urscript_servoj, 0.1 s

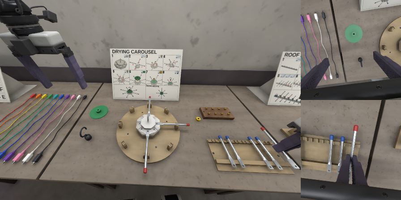R joints 97 109 -93 118 -90 94 -164, 267 -514 828, 0 0 -100, -12 -99 0, 7. L joints 123 45 -104 83 -69 102 -150, 492 289 1008, 0 0 -100, -11 -99 0, 128. Torso joints 250. Base. Camera 153 -6 1224, 73 -6 -68, -8 -100 0
servoj([1.6876, 1.9052, -1.6154, 2.0611, -1.5741, 1.6465, -2.8644]) # right
rq_move(240) # right
servoj([2.1438, 0.7918, -1.8236, 1.4415, -1.1959, 1.7855, -2.6156]) # left
rq_move(0) # left
set_torso([0.250])
set_base([0.000, 0.000, 0.0000])

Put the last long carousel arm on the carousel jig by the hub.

servoj([1.7623, 1.8975, -1.6268, 2.0564, -1.5670, 1.7089, -2.8210]) # right
rq_move(254) # right
servoj([2.1411, 0.7940, -1.8247, 1.4459, -1.1976, 1.7814, -2.6142]) # left
set_torso([0.252])
set_base([0.000, 0.000, 0.0001])
